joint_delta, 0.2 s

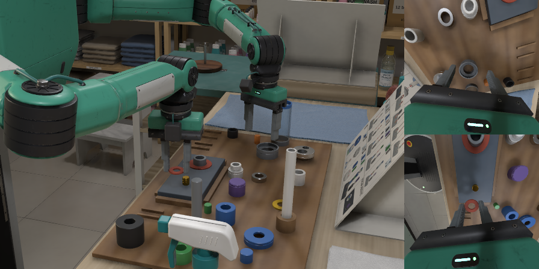R joints 83 33 -92 113 -98 86 -19, 500 -90 94, 0 0 -100, 99 16 0, 33. L joints 85 36 -94 91 86 -83 117, 634 182 88, -1 0 -100, -88 47 0, 74. Torso joints 692. Base. Camera 860 -1105 619, -26 88 -39, 96 29 1

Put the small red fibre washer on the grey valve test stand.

R490459504466493502647467 L488502495466491515466500 B500500500
